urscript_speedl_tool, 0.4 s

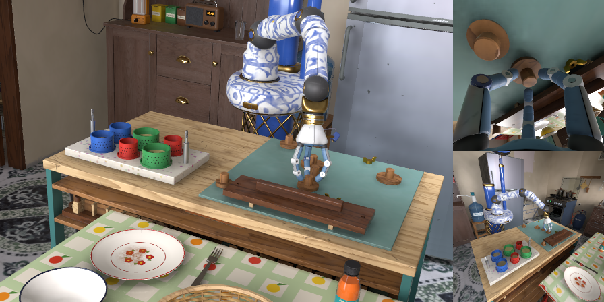R 278 652 1455, -1 96 -29, -1 -29 -96, 39, tips 0 -28 146, 24 14 147, -24 14 147. Base. Camera 698, 2 38 93, 100 -6 0

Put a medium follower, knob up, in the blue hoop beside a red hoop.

speedl(in_tool([0.000, 0.000, 0.000, 0.00, 0.00, 0.00]), a=5)
rq_move(206)
set_thumb([0.000, 0.017, 0.000])
set_index([-0.014, -0.010, 0.001])
set_middle([0.015, -0.009, 0.001])
set_base([0.000, 0.000, 0.000])
